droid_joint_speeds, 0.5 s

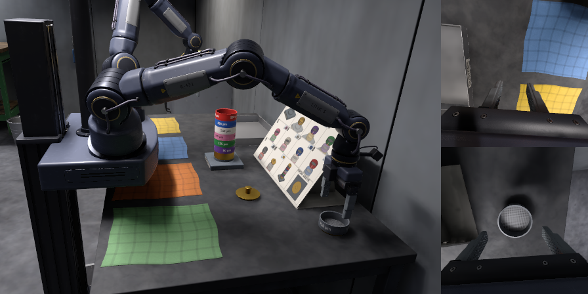R joints 14 66 -6 45 -15 64 -11, 638 -366 84, 0 1 -100, 1 -100 -1, 102. L joints 24 11 -3 115 -23 47 -101, 346 381 212, 0 -1 -100, -100 -1 0, 44. Torso joints 573. Base. Camera 133 -1077 552, 22 90 -37, 97 -22 5

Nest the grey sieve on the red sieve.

[0.03, 0.12, 0.00, -0.11, 0.00, -0.02, -0.02, 0.08, 0.00, 0.00, 0.00, 0.00, 0.00, 0.00, 0.00, 0.60, 0.000, 0.000, 0.000, 0.000]
